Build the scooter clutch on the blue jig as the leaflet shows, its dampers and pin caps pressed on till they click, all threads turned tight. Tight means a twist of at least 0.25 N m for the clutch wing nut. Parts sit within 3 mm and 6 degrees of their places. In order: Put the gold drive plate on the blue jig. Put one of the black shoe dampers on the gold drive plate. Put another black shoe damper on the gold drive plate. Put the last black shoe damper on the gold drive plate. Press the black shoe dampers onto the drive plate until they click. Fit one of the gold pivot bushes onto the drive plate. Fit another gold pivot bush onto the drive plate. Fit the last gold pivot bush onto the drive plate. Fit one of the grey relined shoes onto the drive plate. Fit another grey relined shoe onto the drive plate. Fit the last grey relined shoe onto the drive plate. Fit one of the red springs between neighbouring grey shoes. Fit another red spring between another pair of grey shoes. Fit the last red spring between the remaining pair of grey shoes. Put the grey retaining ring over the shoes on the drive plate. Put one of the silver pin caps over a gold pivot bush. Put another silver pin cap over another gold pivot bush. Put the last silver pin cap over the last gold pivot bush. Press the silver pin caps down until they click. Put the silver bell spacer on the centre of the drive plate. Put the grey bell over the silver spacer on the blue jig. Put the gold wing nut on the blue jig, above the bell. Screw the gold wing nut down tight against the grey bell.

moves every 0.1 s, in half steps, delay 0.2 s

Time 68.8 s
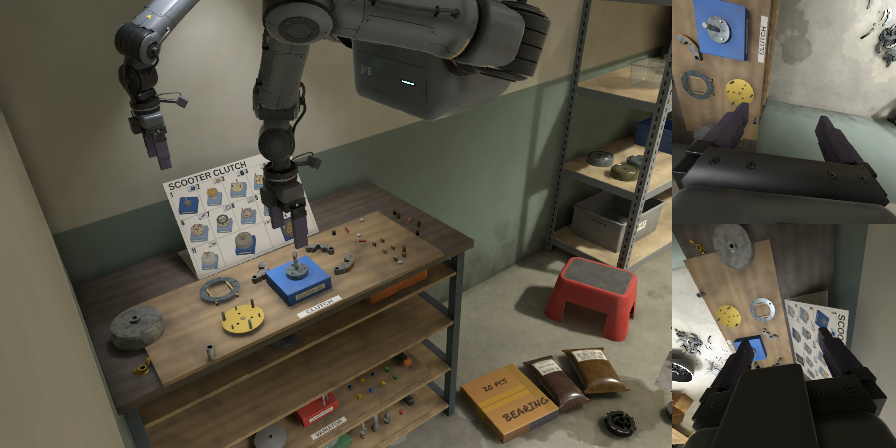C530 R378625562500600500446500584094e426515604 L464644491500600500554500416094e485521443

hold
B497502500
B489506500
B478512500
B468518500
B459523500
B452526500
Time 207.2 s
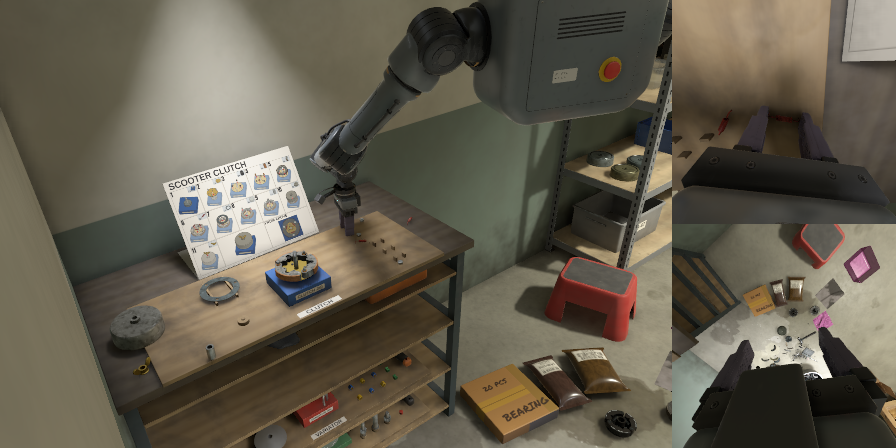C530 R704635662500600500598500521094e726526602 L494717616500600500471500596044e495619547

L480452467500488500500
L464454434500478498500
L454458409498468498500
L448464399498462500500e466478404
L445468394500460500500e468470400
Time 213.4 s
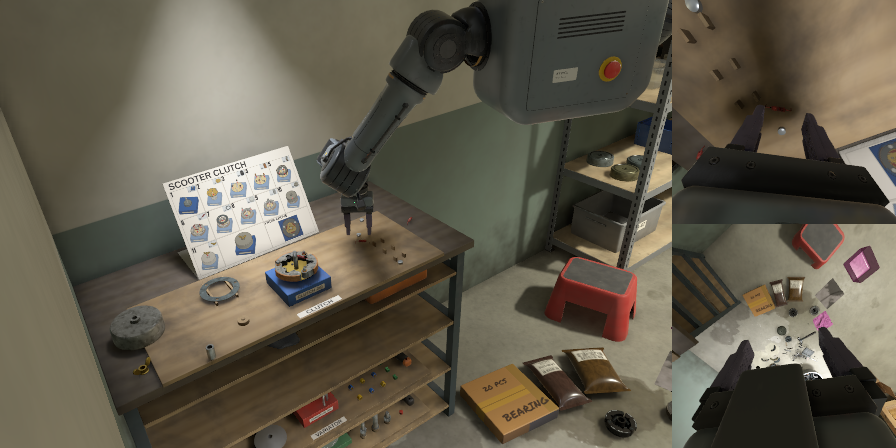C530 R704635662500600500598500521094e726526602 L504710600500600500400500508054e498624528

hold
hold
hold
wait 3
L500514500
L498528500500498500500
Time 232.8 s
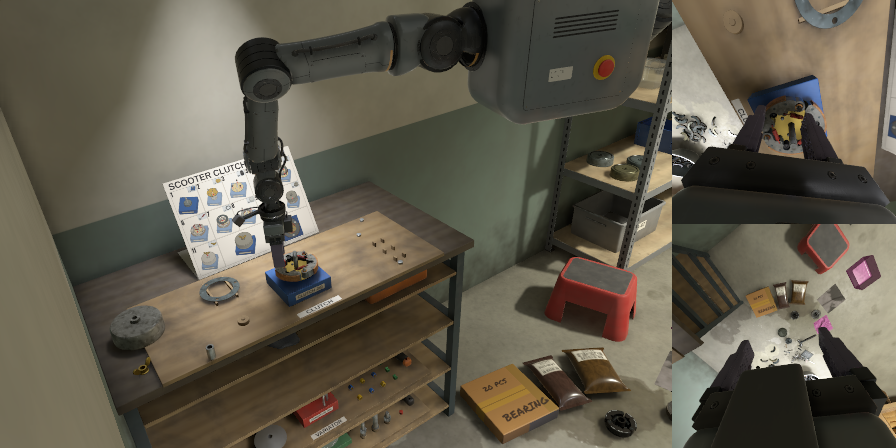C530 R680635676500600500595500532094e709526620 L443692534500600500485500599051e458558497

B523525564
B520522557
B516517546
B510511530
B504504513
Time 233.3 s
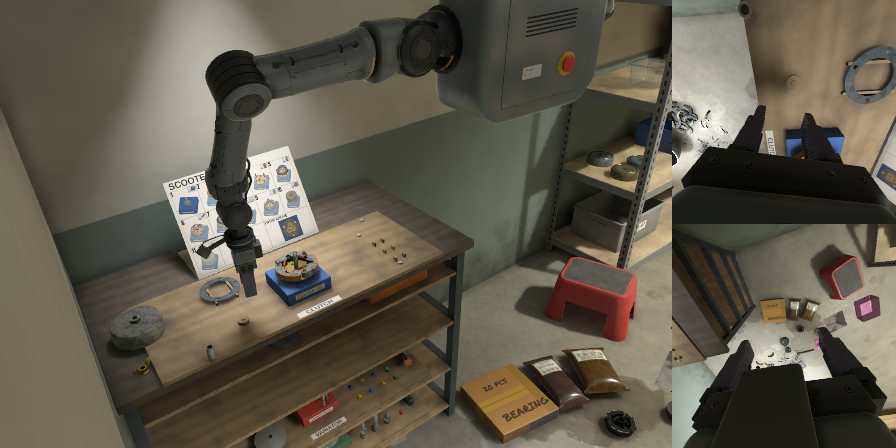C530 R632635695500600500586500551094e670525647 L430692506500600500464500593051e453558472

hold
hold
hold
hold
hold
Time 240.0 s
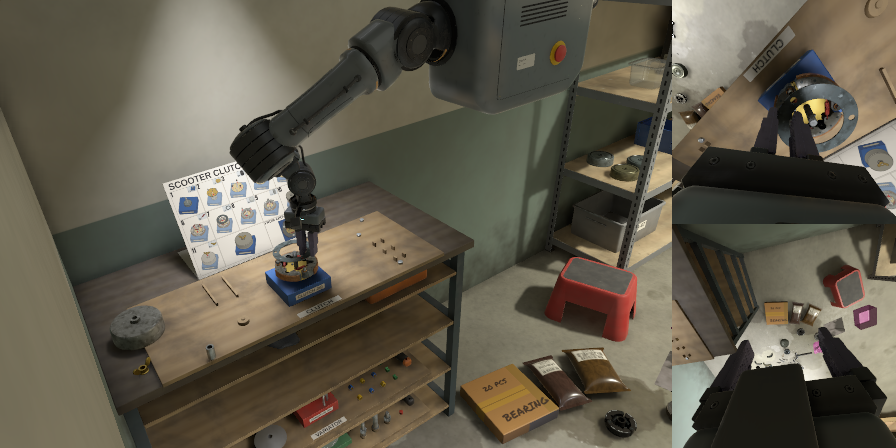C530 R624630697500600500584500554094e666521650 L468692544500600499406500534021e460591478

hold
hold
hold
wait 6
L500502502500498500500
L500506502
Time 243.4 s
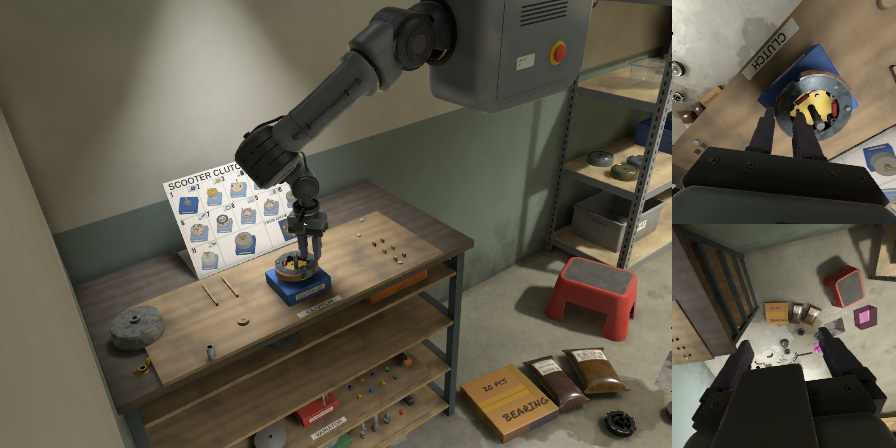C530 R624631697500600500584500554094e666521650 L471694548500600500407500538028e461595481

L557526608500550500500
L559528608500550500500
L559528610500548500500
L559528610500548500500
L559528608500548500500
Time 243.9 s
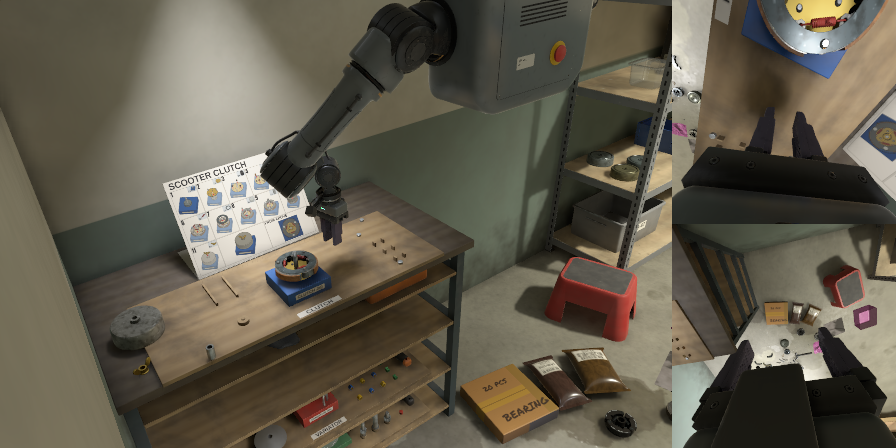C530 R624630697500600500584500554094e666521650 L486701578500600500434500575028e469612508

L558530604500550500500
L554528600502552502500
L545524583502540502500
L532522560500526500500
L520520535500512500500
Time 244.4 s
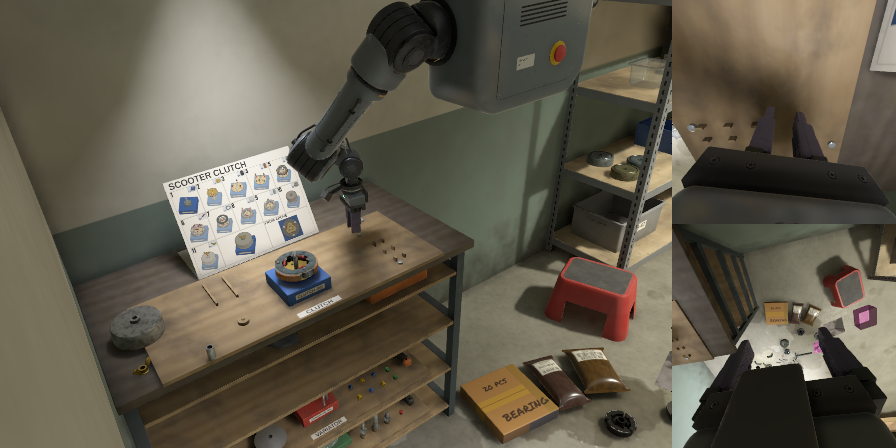C530 R624630698500600500584500554094e666521650 L502709607500600500475500597028e480616537

L511516521
hold
L502502502
hold
hold
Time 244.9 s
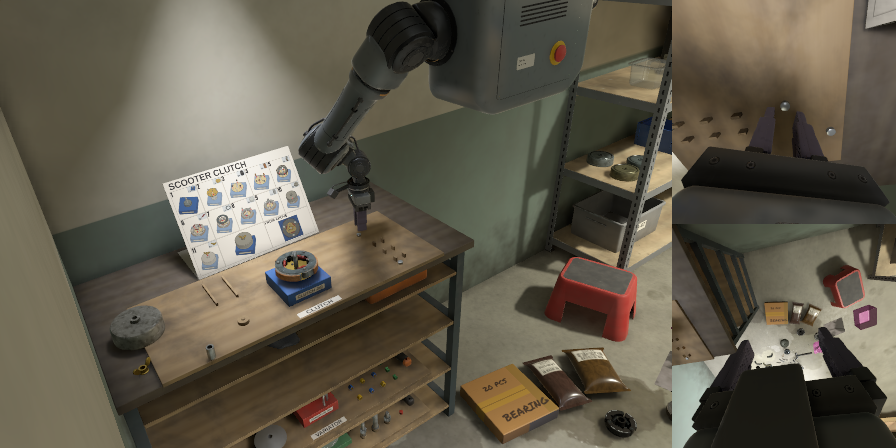C530 R624630697500600500584500554094e666521650 L504712611500600500478500598028e484616543

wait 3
L500516500
L500532502
L502534502
L500524502
L500512500
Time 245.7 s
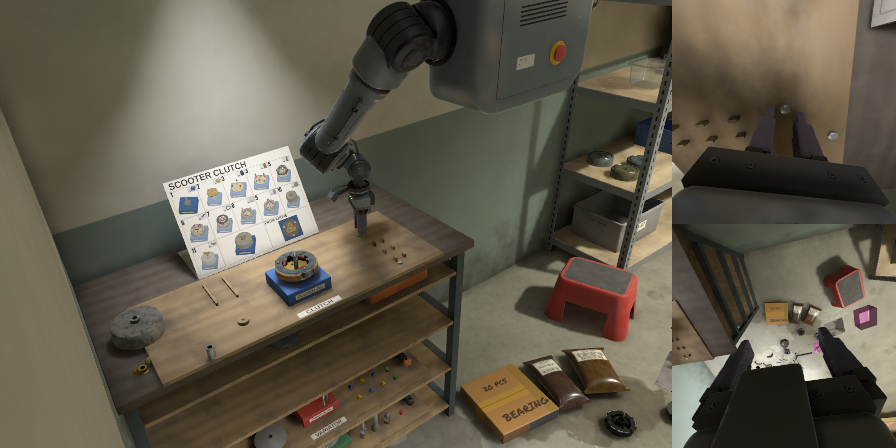C530 R624630697500600500584500554094e666521650 L504716611500600500478500598028e485617544

hold
L500502500
L498502500500500500473
hold
hold
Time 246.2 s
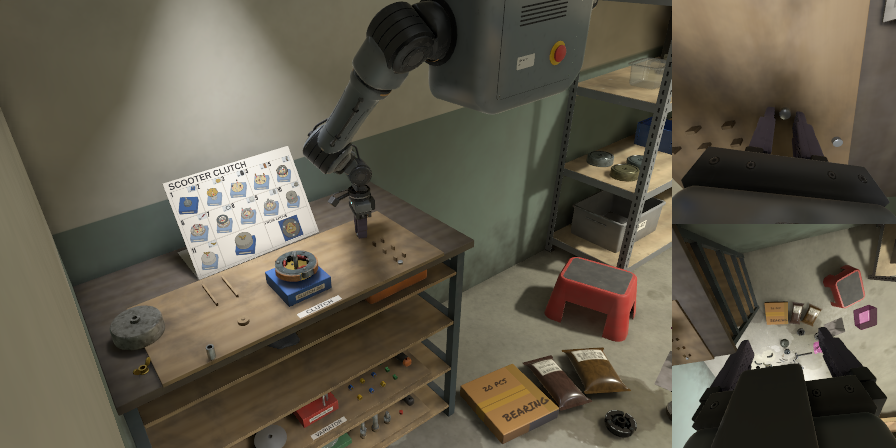C530 R624630697500600500584500554094e666521650 L505719611500600500478500598028e486617545

hold
hold
hold
hold
hold
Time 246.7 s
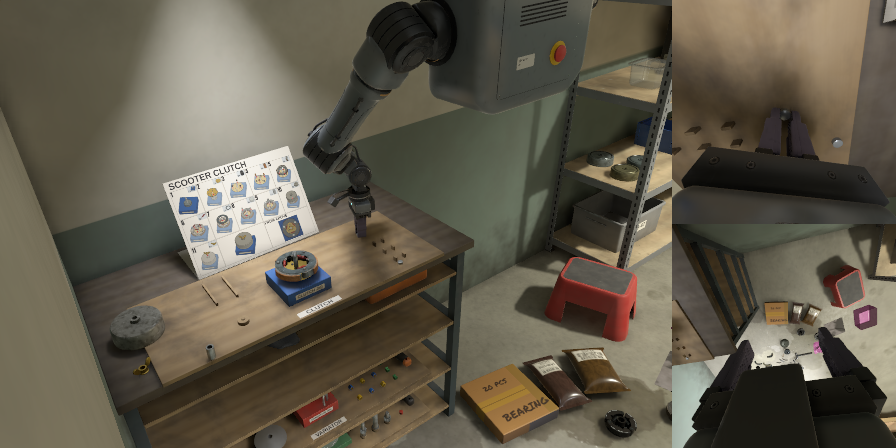C530 R624630697500600500584500554094e666521650 L504719611500600500478500598014e486617545

L500482500
L496464494
L476460470
L456462441
L441464422
L435464416
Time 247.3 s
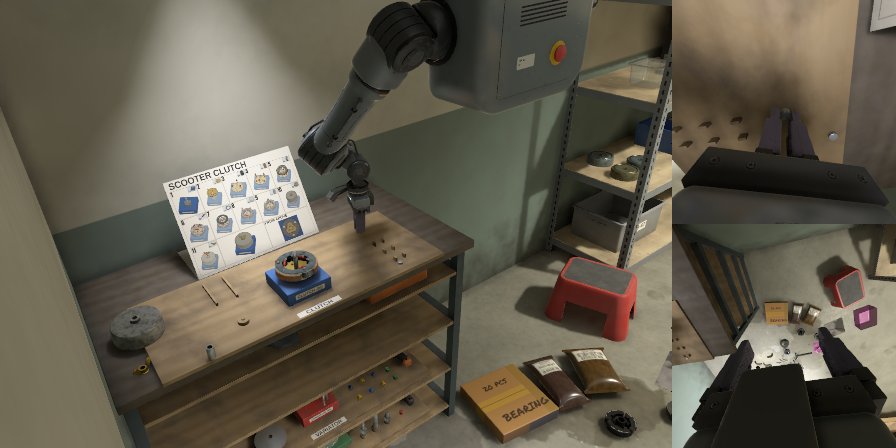C530 R624630698500600500584500554094e666521649 L501712607499600500478500598014e479616537

L431464413
L431466411
L431466411500498498500
L435466412
L435466416
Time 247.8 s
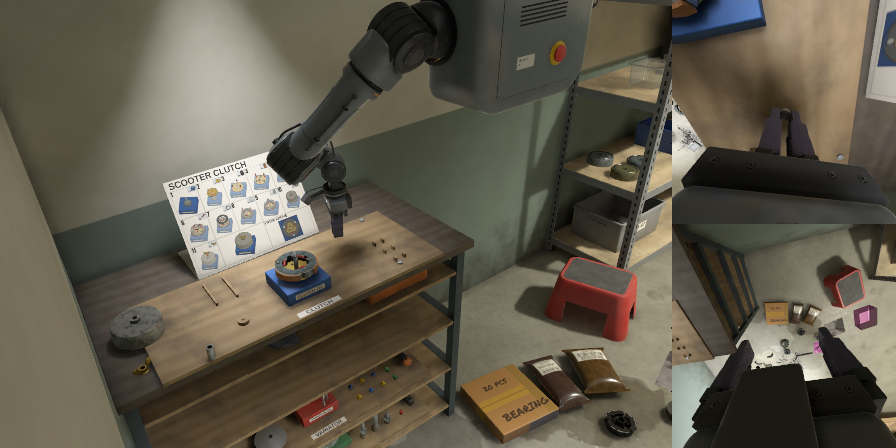C530 R624630697500600500584500554094e666521649 L481701581500600500477499597014e464607512

L439470422
L450478437
L463488452
L476498470
L487504481
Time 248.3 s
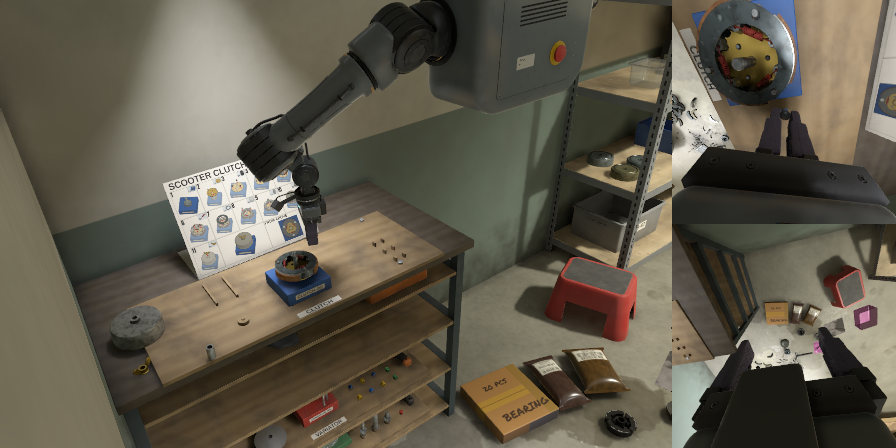C530 R624630697500600500584500554094e666521649 L467694563500600500477500597014e457595494

L493504492
hold
hold
hold
hold
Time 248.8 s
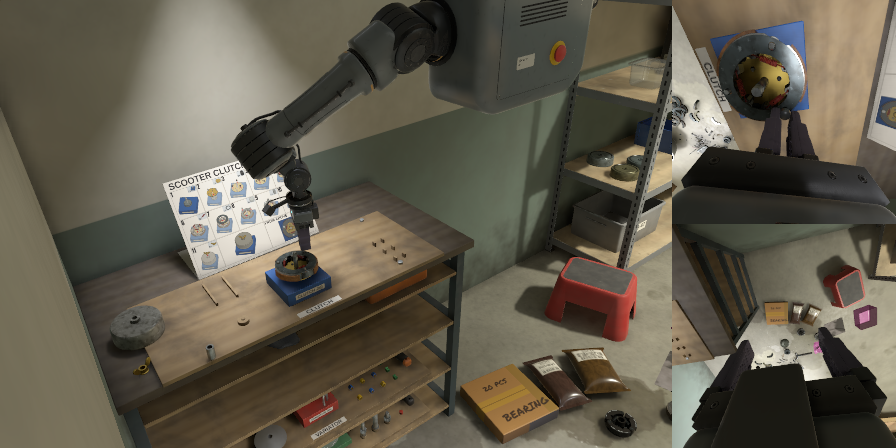C530 R624630697500600500584500554094e666521650 L464694559500600500477500597014e456593492

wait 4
L502502500
L502504500
L502506498
L500508498
L500508500
L500508500
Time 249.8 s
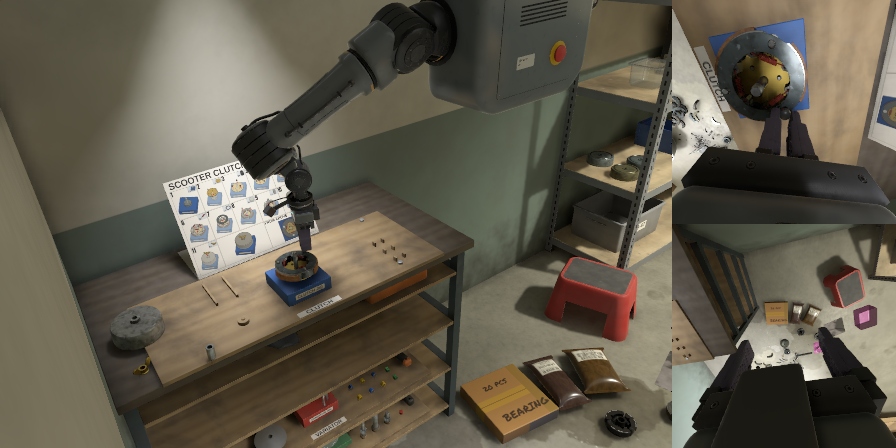C530 R624630697500600500584500554094e666521650 L465695559500600500477500597014e457594492

L500508500
L500508500
hold
L500502500
hold
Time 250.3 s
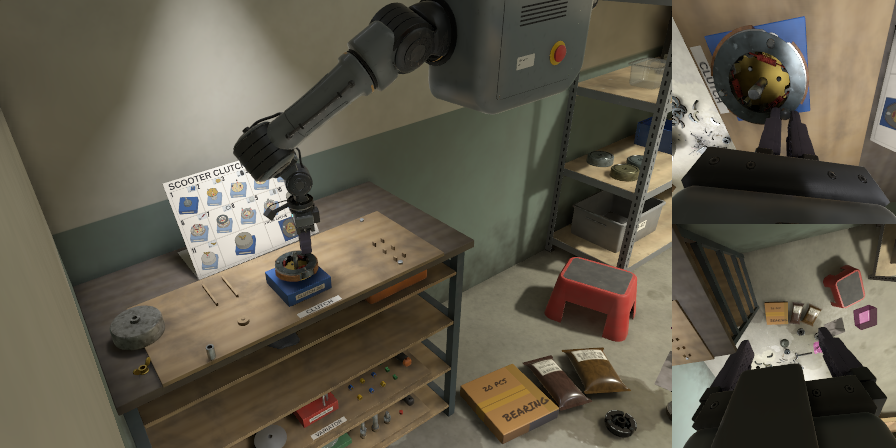C530 R624630697500600500584500554094e666521650 L465697559500600500477500597014e457595493

hold
hold
L500500500500500500510
L500500500500500500508
hold
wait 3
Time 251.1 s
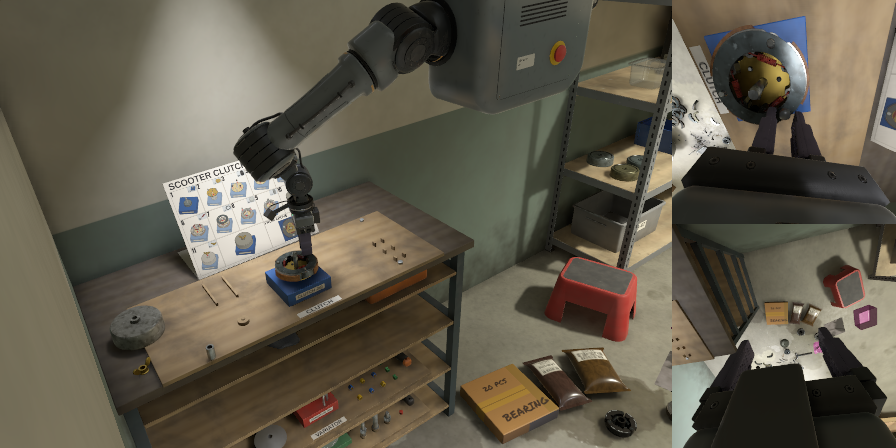C530 R624630697500600500584500554094e666521650 L465698559500600500477500597022e457595493

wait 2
L500482502
L505466510
L522478539500510500500
L543500575500522500506e510534569
L560516598500526500500
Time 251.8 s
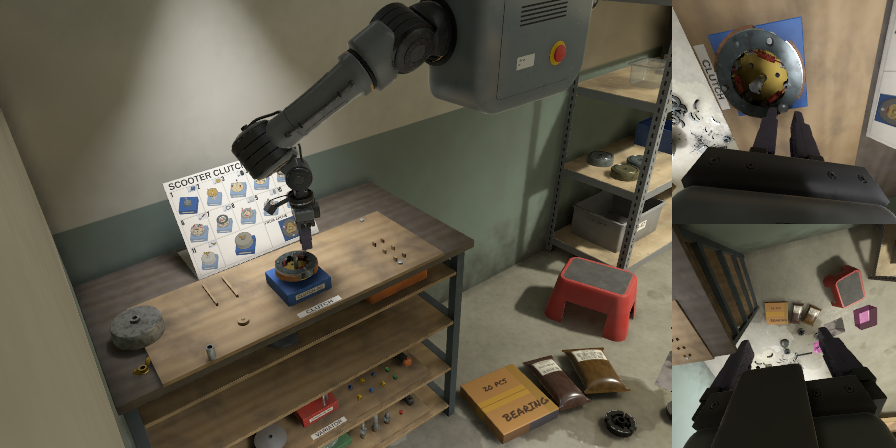C530 R624631697500600500584500554094e666521650 L466693563500600501480499598022e457595495

L560522604500528502500
L560526600500530500500
L560524602500530500500
L560524604500528502500
L562524604500528500500
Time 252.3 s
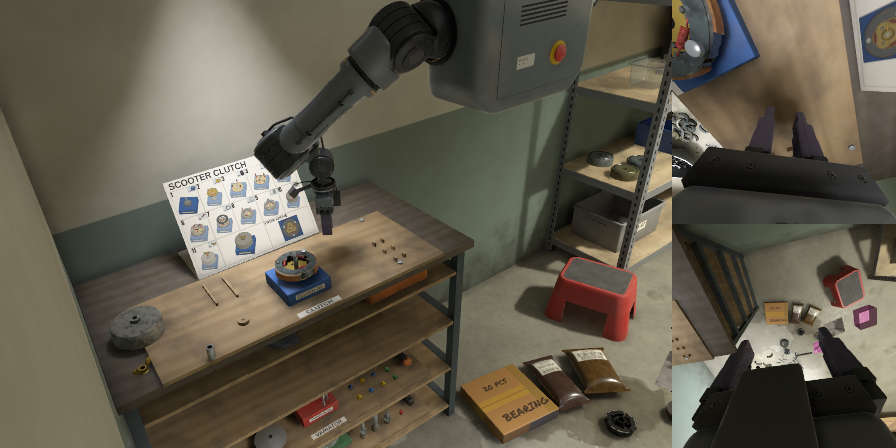C530 R624630697500600500584500554094e666521650 L483699590500600500507500600028e465607522

L562524602500528500500
L560524602500528500500
L558526600502530500500
L554524594502532500500
L545522577500524502500
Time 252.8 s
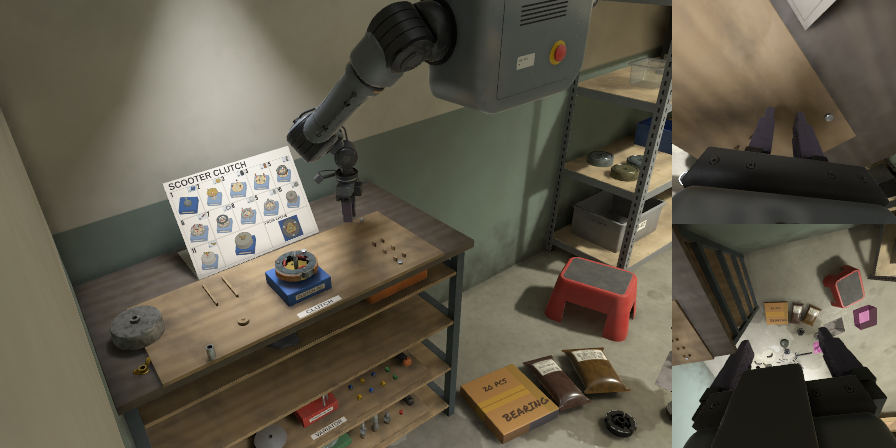C530 R624630697500600500584500554094e666520650 L499706619500600500534500594028e481609552

L534520558500514502500
L520520535
L509516519
L503508508502500500500
hold
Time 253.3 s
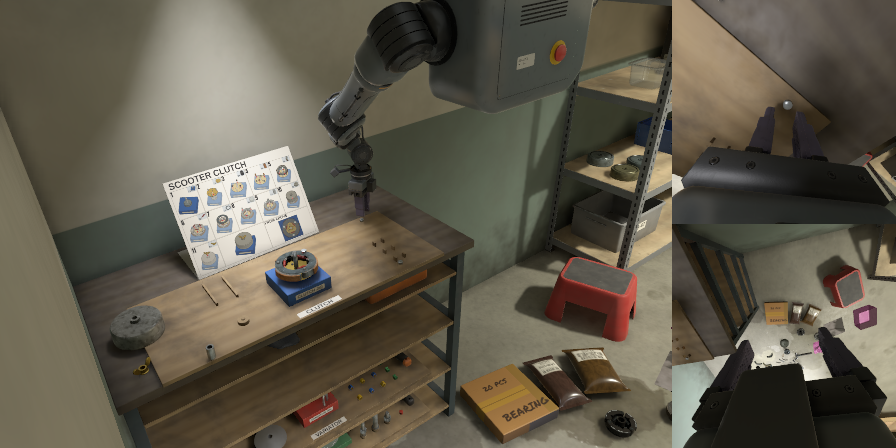C530 R624630697500600500584500554094e666521650 L508712633500600500546500589028e497605568

hold
hold
hold
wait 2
L500516500
L500532500
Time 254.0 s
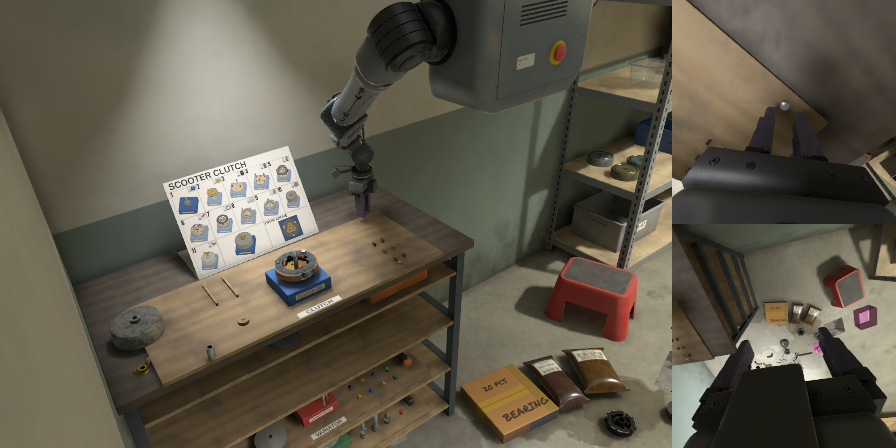C530 R624630697500600500584500554094e666521650 L508712633500600500546500589028e497606568

L502534500
L500526502500500500500
hold
L500502500
hold
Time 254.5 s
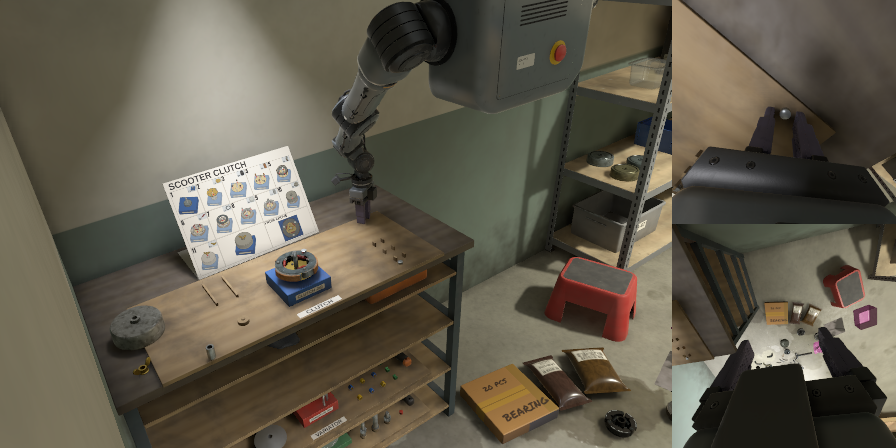C530 R624630697500600500584500554094e666521650 L508719633500600500546500589028e505605572

L500502500500500500472
hold
hold
hold
hold
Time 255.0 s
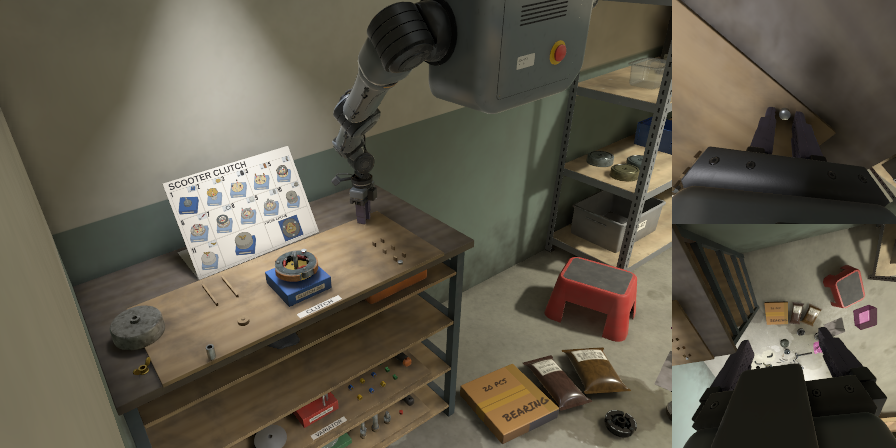C530 R624630697500600500584500554094e666521650 L508719633500600500546500589014e505605572

hold
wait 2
L500480500
L500458500
L496432498
L500416500
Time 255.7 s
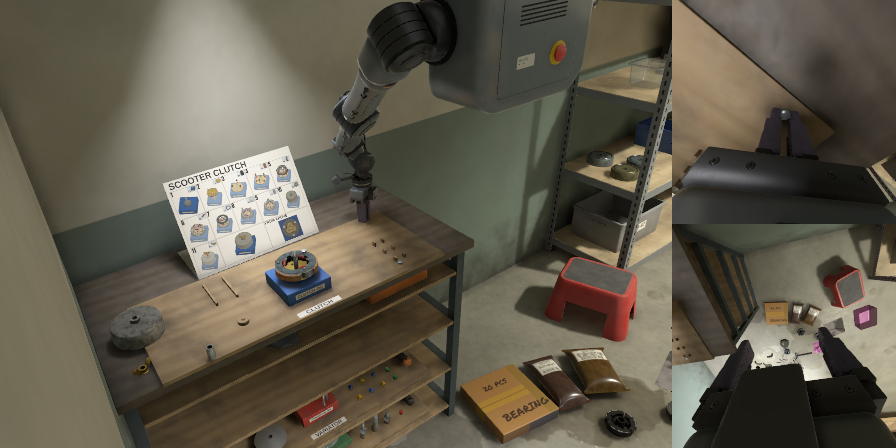C530 R624630697500600500584500554094e666521650 L508716633500600500546500589014e500606569

L500420500
L502436500
L500456500
L500472500
L500486498
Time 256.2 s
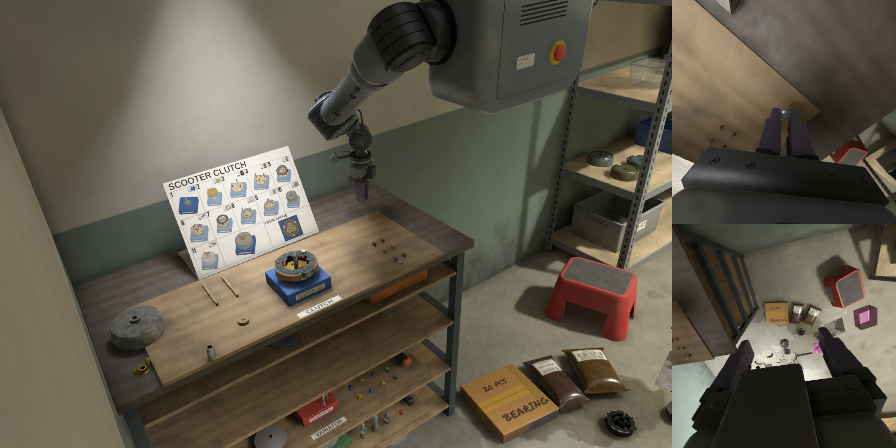C530 R624630697500600500584500554094e666521650 L508696633500600501546499589014e488603565

hold
hold
L502500502
hold
hold
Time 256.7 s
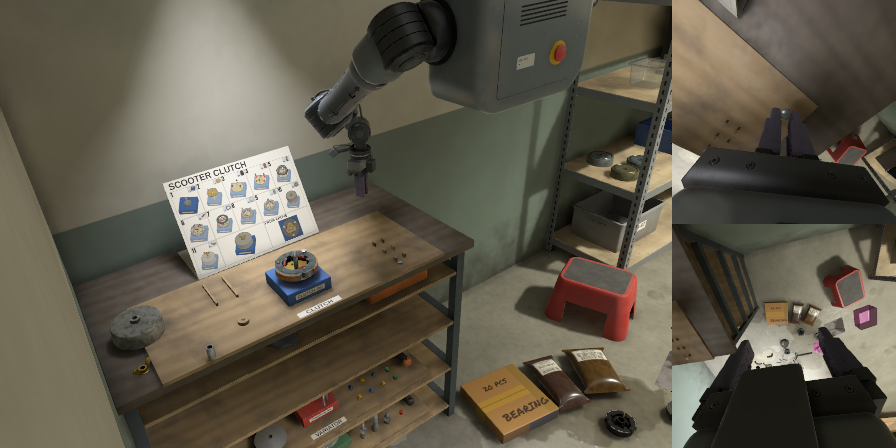C530 R624630697500600500584500554094e666521650 L508694633500600500546500589014e488603565

B503507500
B508521500
B514535500
B518545501
B520551501
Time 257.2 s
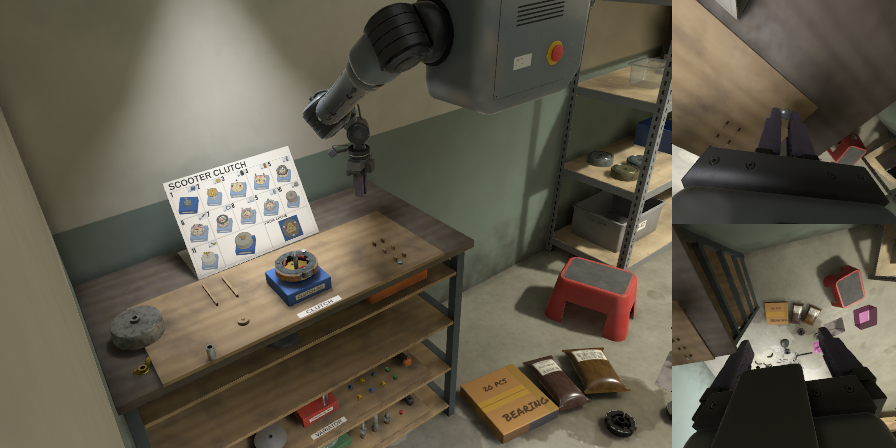C530 R619630696500600500584500554094e658521648 L502694632500600500546500589014e479603564

B521551501
B519547500
B516539500
B511528500
B505513500
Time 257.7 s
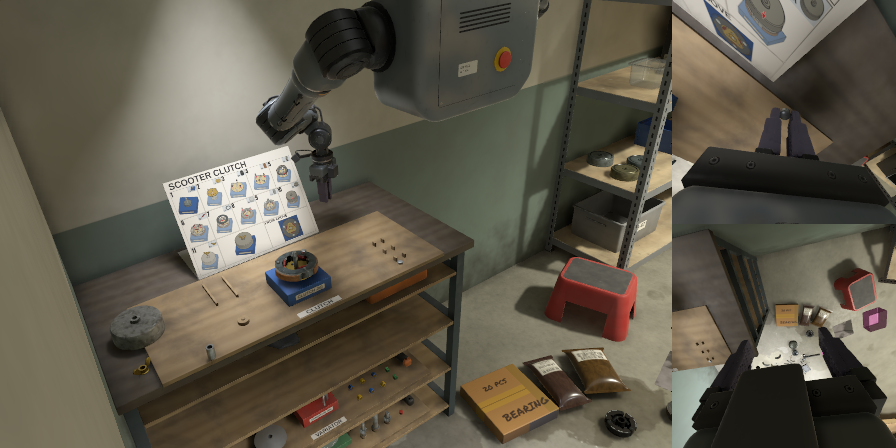C530 R589630691500600500584500554094e630521643 L473694626500600500546500589014e452603558

hold
hold
hold
hold
hold
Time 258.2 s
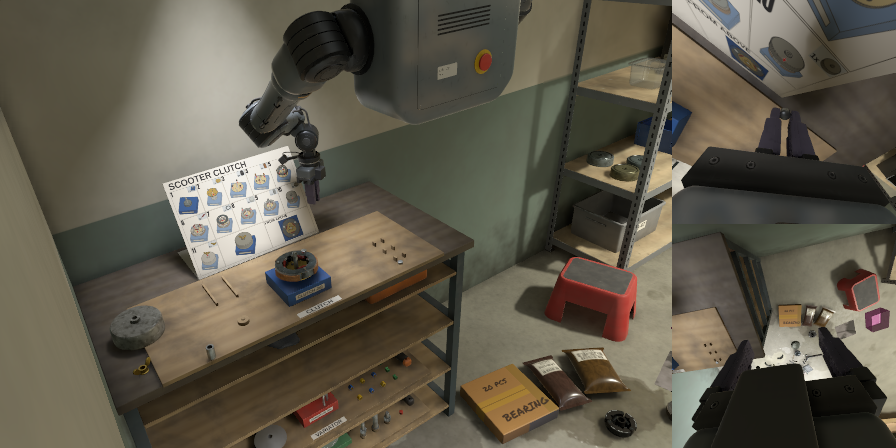C530 R585630690500600500584500554094e627521642 L468694625500600500546500589014e448603558

hold
L495500480
L489498457
L481500425
L474498404
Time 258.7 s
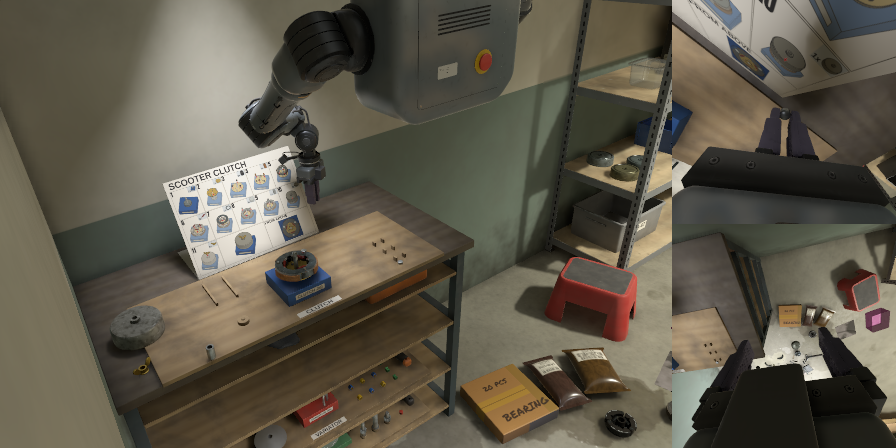C530 R585630690500600500584500554094e626521642 L467694622500600500546500589014e445604553

L469498388e423496411
L468498380e419476413
L468498378e432478403
L470500378
L470500378
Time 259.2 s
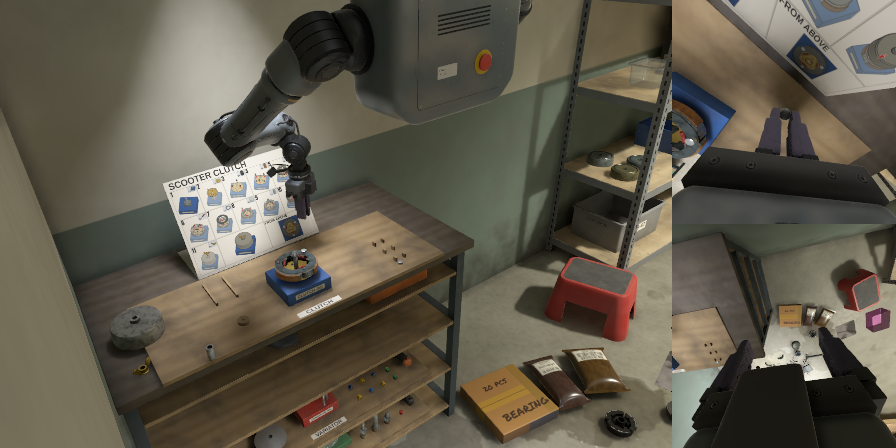C530 R584630690500600500584500554094e626520642 L459693591500600501546500589014e426603528

L468498380
L467498382
L471498388
L478502408
L482506431
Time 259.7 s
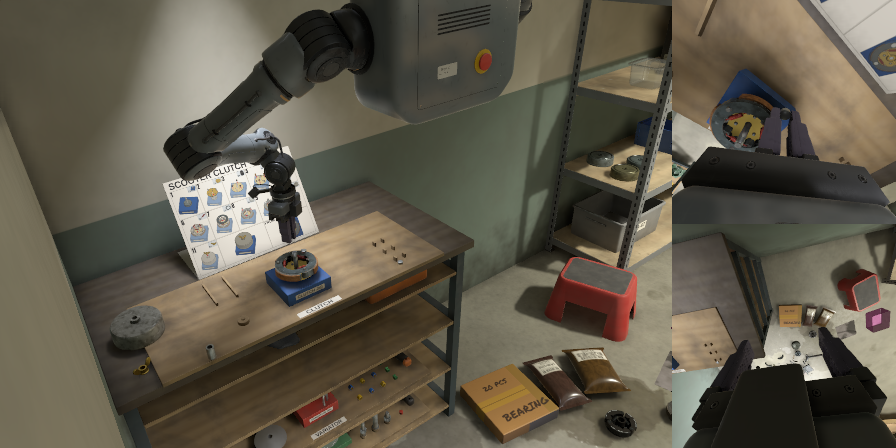C530 R584630690500600500584500554094e626520642 L451692561500600500546500589014e416595498

L489510455
L492510473
L497506490
hold
hold
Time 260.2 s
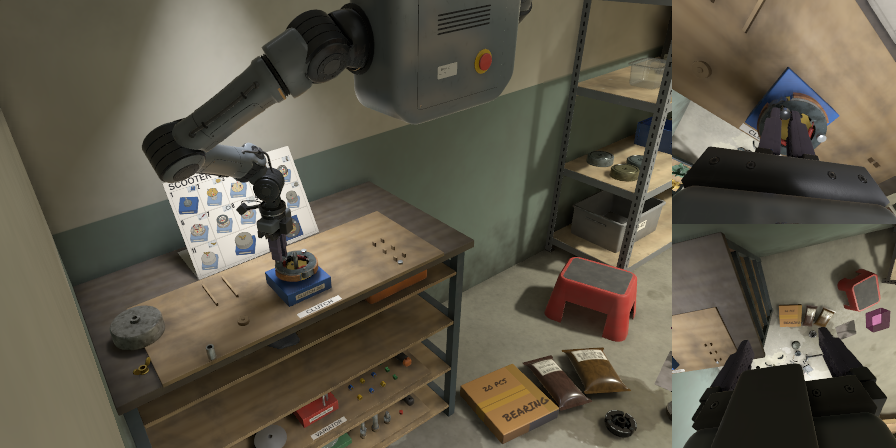C530 R584630690500600500584500554094e626520642 L447694546500600500546500589014e414590488

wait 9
L502502500
hold
L500500500
hold
hold
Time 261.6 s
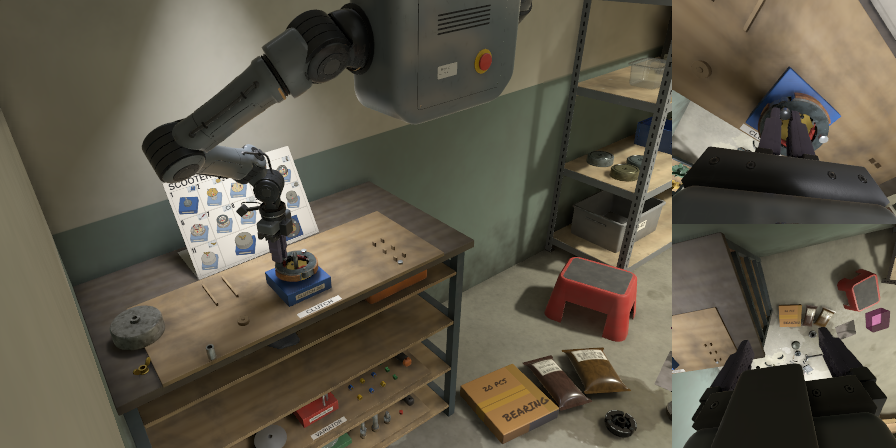C530 R584630690500600500584500554094e626520642 L448694547500600500546500589014e414591488

L500504500
L500506500
L502508500
L500510500
L500512500
L500510500
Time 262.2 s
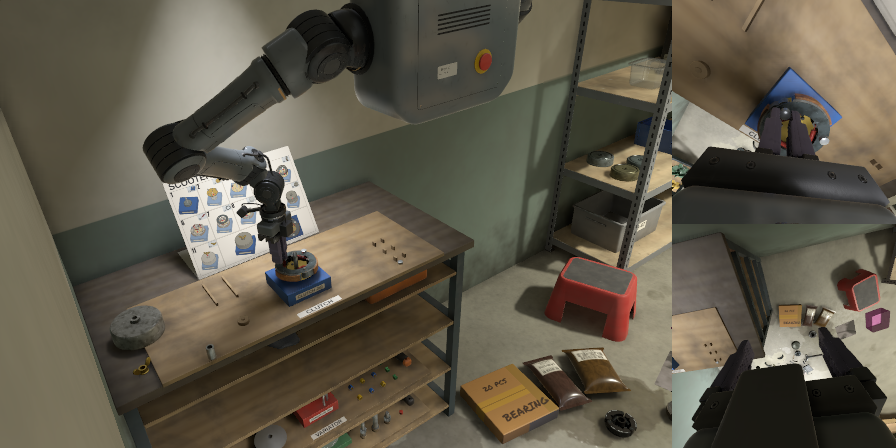C530 R584630690500600500584500554094e626520642 L448696547500600500546500589014e415591488

hold
L502498500
hold
hold
hold
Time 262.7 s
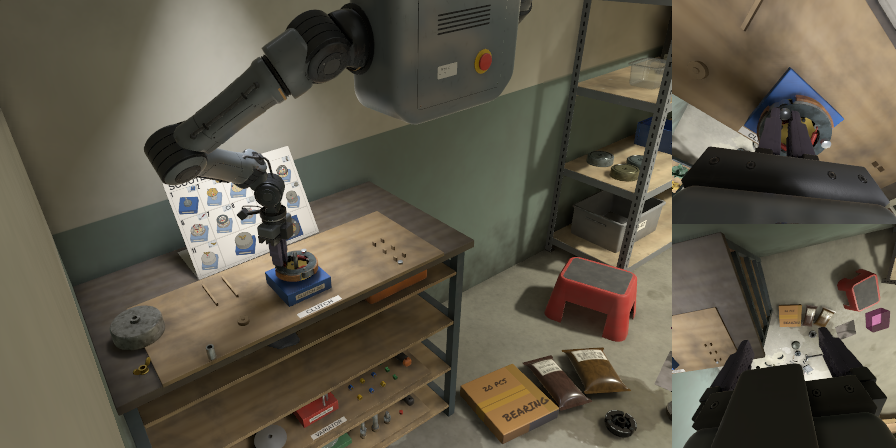C530 R584630690500600500584500554094e626520642 L448697546500600500546500589014e415592488

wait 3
L502502502
L502504502
hold
hold
L502500500500500500510
L502500500500500500508
hold
hold
